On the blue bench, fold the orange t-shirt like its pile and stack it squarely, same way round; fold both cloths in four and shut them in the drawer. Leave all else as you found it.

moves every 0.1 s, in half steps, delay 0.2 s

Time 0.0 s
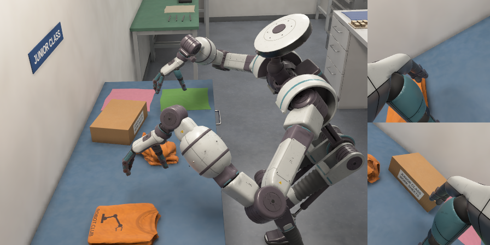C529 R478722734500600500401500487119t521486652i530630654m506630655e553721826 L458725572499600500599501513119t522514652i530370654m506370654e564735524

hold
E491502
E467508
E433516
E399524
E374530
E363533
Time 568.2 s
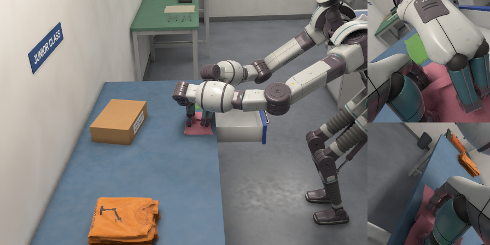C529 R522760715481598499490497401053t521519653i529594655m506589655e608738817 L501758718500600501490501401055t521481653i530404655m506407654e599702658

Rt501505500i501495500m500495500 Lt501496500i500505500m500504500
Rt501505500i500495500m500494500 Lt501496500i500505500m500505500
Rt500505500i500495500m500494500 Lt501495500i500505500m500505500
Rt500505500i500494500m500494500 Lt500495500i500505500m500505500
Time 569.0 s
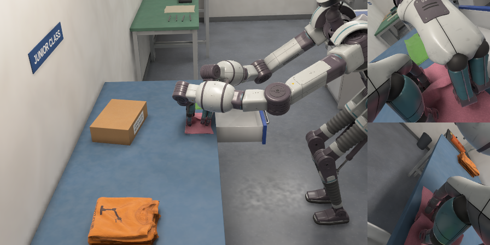C529 R522760715481598499490497401030t521529653i530584655m506575655e608738817 L501758718500600501490501401036t521474653i530416655m506419654e599702658

Rt500506500i500494500m500494500 Lt500495500i500505500m500505500
Rt500506500i500494500m500494500 Lt500495500i500505500m500505500
Rt500506500i501493500m500494500 Lt500494500i500505500m500505500
Rt500506500i501493500m500494500 Lt501494500i500505500m500505500
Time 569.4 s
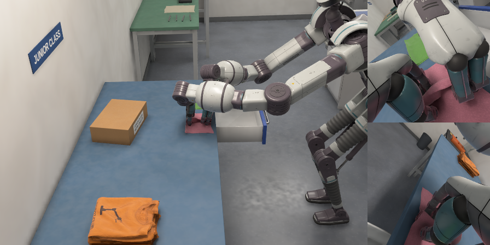C529 R522759715481598499490497401019t521534653i529578655m506568655e608738817 L501758718500600501490501401027t521470653i530421655m506424654e599702658

Rt500506499i500493499 Lt501494500i500505500m500505500
Rt501507499i500498499 Lt500494500i500506500m500505500
Rt501507499m500499499 Lt500494500i500506500m500505500
Rt501505500 Lt500494500i500506500m500505500
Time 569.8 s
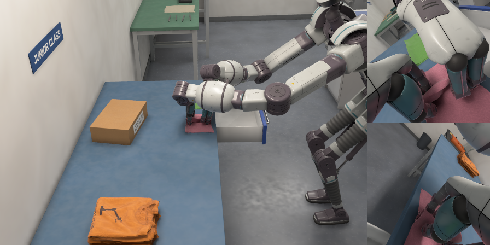C529 R522759715481598499490497401005t521541653i530571655m506561655e608738817 L501758718500600501490501401014t521463653i530428655m506431654e599702658

Rt500505500 Lt500494500i500506500m500505500
Rt500506500 Lt500493500i500506500m500505500
Rt501507499 Lt500493500i500506499
Ri500498500m500497499 Lt500496499i500504499m500501499
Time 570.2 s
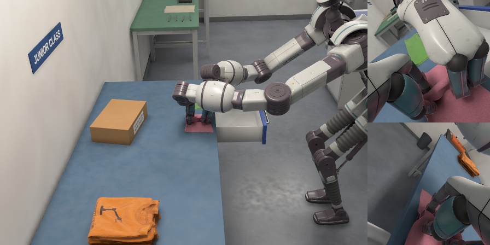C529 R522760715481598499490497401002t521544654i530571654m505562655e608738817 L501758718500600501490501401004t521459654i530433655m506436655e599702658

Rt502515495i500491497m501493497 Lt501485495i499510496m500505497
Rt503524491i499485495m501490495 L498510498500500500500t502475492i499517494m501509496
Rt504528489i499484493m501489494 Lt503469488i498521491m501511495
hold
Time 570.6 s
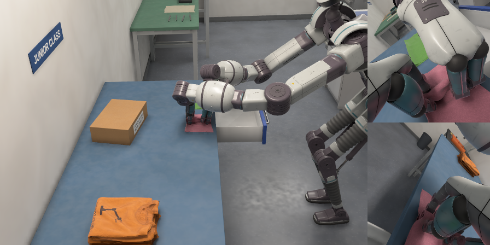C529 R522759716481598499490497401000t521546654i530571654m505563656e608738817 L501758718500600501490500401000t521457654i530436655m506437655e599702657

Rm502489494 L498510500
Lt502471489i494519492
Ri500486495 Li494518492
hold
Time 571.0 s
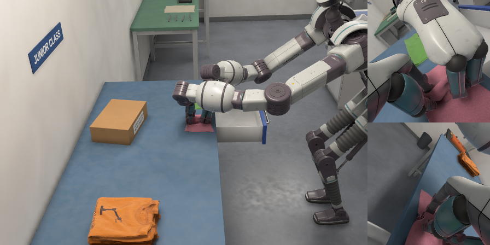C529 R522760716481598499490497401000t520547653i529568653m504563655e608738817 L501758718500600500490500401000t523455654i535438655m505440654e599702657

Li495519492
Li501521491
Li500521491
Li494518492
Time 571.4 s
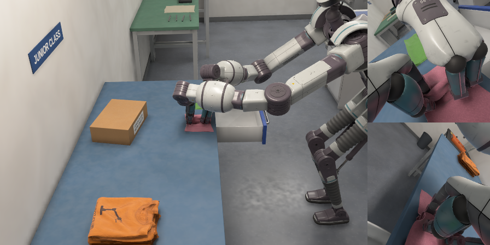C529 R522760716481598499490497401000t521547653i529568654m505563655e607738817 L502758718500600500490500401000t521455654i528436655m505440654e599702657

hold
Li497520491
hold
hold
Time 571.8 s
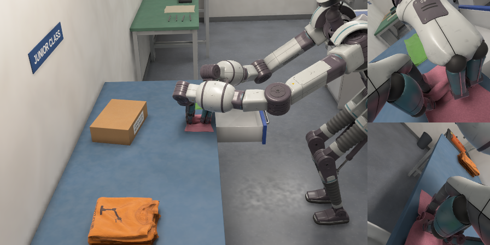C529 R522760716481598499490497401000t521547653i529568654m505563655e607738817 L502758718500600500490500401000t521454654i530437655m505440654e599702657

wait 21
R500502500 L496502500
R500496500 L496496500e498490496
R500486500 L498484500
R502474500 L498472498
R502468500 L500466498
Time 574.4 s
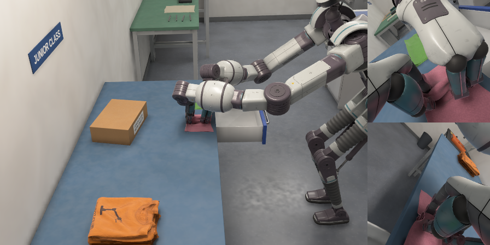C529 R522758716482598500490498401000t521547653i529568654m505563655e607737817 L501757718500600500490500401000t521454654i530436655m505440654e599700656

R502468500 L500468500
R500470500 L500470500
R500470500 L498470500
R500470500 L498470498
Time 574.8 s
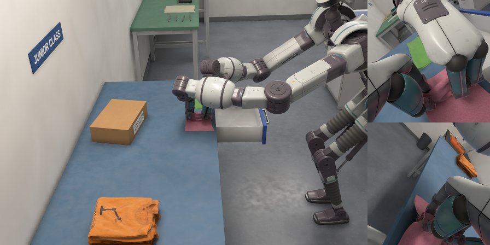C529 R522752716481598499490498401000t521547653i529568654m505563656e606736817 L501751718500600501490501401000t521454654i530436655m505440654e599698656

R502470500 L500470500
R502474500 L500472500
R500478500 L500476500
R500482500 L498482500
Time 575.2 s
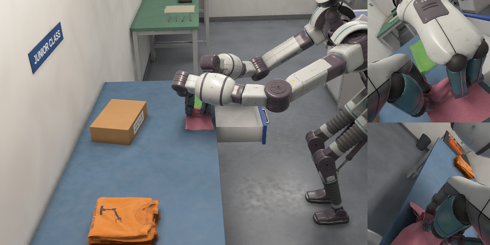C529 R522746716481598499490498401000t521547653i529568654m505563656e604733816 L501745718500600501490501401000t521454654i530436655m505440654e598696655

R500486500 L498488500
L500494500
hold
hold
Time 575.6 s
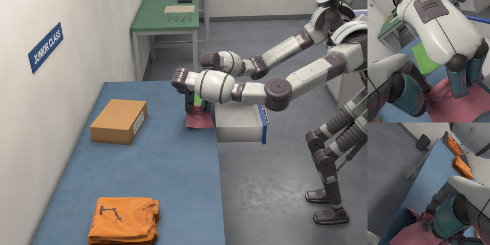C529 R522742716481598499490498401000t521547653i529568654m505563656e603731816 L501741718500600501490501401000t521454654i530436655m505440654e598694655

hold
hold
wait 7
Re488480522
Re476458542
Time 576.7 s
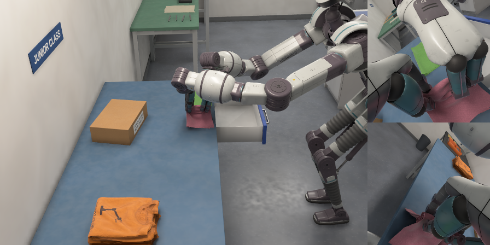C529 R522743716482598499490498401000t521547653i529568654m505563656e603731816 L501741718500600501490501401000t521454654i530436655m505440654e598695655

Re472446552
Re472444550
Re472442546
Re474438542
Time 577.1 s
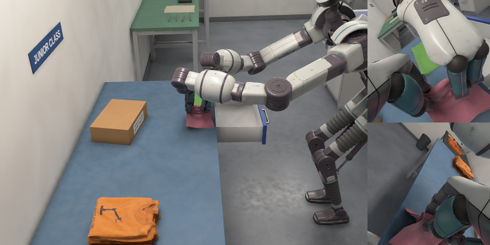C529 R522743716481598500490498400000t521547653i529567654m505563656e599724823 L501741718500600501490501401000t521454654i530436655m505440654e598694655

Re476436538
Re478434534
Re480434530
Re486452520
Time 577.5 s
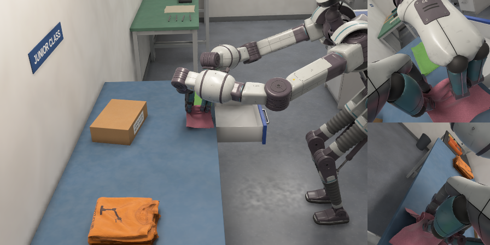C529 R522743715481598500490498400000t521547653i529567654m505563656e594711832 L501741718500600501490501401000t521454654i530436655m505440654e598694655

hold
hold
hold
R500490500 L498488500
